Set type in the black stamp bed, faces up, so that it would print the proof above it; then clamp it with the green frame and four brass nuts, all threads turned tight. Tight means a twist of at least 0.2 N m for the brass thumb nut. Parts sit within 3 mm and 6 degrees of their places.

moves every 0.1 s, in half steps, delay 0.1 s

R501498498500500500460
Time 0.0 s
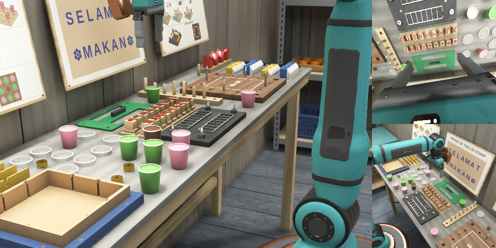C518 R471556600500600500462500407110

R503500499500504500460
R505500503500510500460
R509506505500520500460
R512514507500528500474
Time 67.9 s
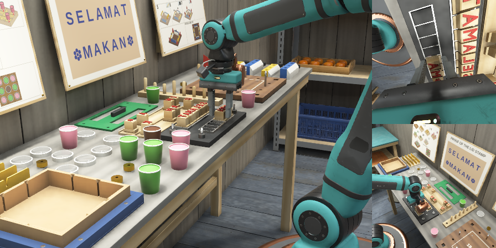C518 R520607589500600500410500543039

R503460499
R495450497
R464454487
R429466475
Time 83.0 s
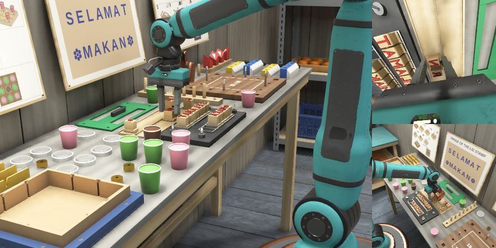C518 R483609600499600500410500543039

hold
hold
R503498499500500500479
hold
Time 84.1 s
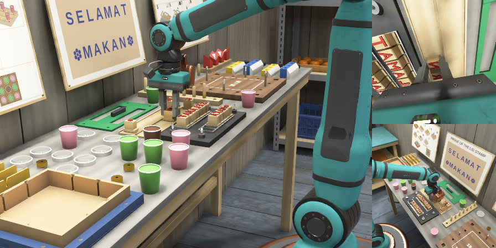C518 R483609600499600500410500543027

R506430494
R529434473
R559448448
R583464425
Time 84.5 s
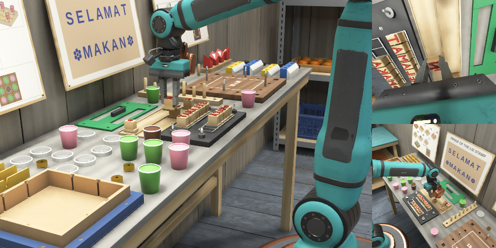C518 R486598598499600500410500543027

R594476413
R596486409
R595492411
R584498423
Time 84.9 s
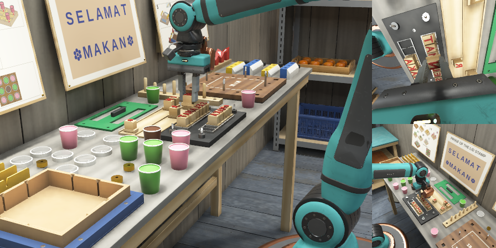C518 R502594583499600500410499543027

R565504440
R540514465
R519518483
R506514494
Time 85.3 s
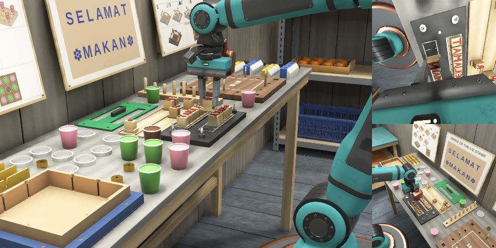C518 R512596573499600500410499543027

R501506498
hold
hold
hold
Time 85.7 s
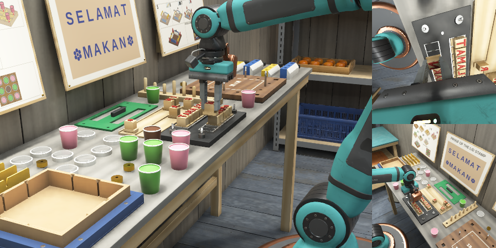C518 R513597573499600500410500543027

R502520501
R502540501
R503550499
R501544498
R501530498
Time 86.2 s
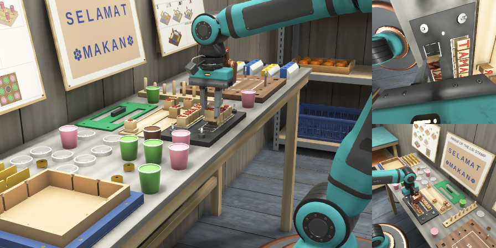C518 R513604573500600500410500543027

R500520500501500498512
hold
hold
R503500499
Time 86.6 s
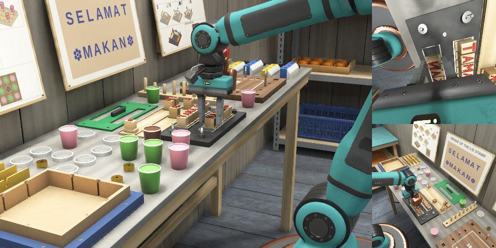C518 R512607573500600500410500543039

hold
hold
hold
R501486498
R501474498
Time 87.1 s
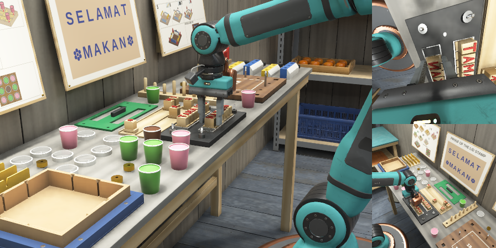C518 R513607573500600500410500543039

R503458499
R496450500
R462456502
R422468505
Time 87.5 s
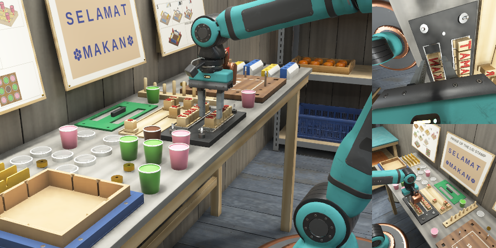C518 R512600573500600500410500543039

R389484507
R373492507
R368498507499500502500
R368502507
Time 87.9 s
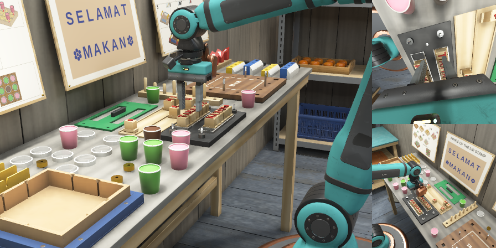C518 R493598574501600500410501543039

R368506507
R371510506
R382514506
R403514506
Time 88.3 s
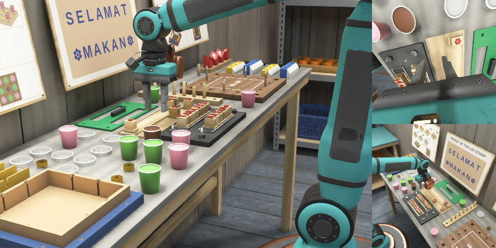C518 R470599575501600500410500543039

R432514503
R456512501
R478508499
hold
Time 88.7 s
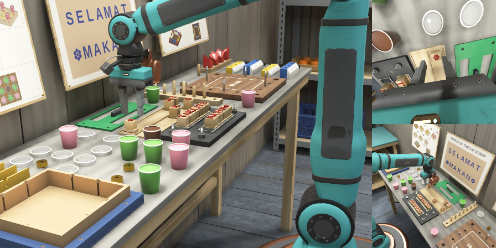C518 R457602576500600500410500543039

hold
hold
R502518501
R502536501
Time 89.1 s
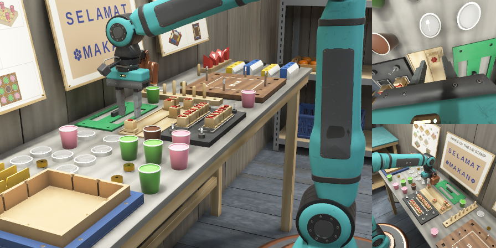C518 R457603576500600500410500543039

R502542501
R502532501
R503518499
hold
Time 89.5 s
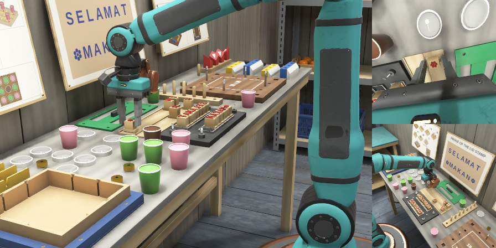C518 R457609576500600500410500543039

hold
R501498498500500500479
hold
hold
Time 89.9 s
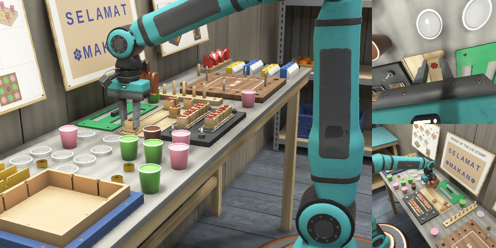C518 R457610576500600500410500543027

R502498501
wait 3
R503484499
R503468499
R501444498
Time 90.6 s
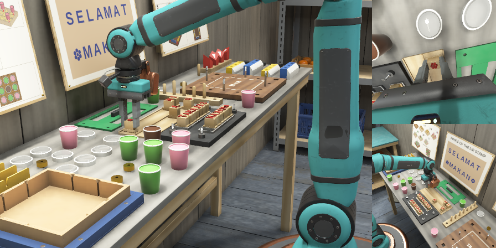C518 R457609576500600500410500543027

R505430498
R533436493
R568454490
R596470485
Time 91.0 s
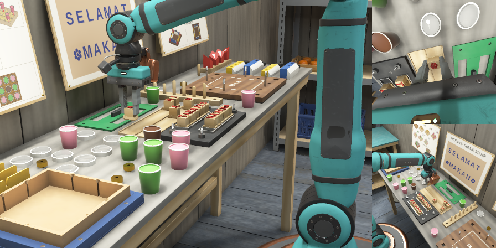C518 R460598576500600500410500543027

R608480482
R611484482
R611488482
R613490483
